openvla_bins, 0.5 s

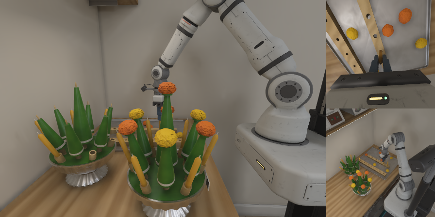R -15 46 845, -1 96 27, 23 -26 94, 11. Base. Camera 1156, 0 -96 -26

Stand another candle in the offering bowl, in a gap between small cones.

125 88 105 130 128 128 24 128 128 128
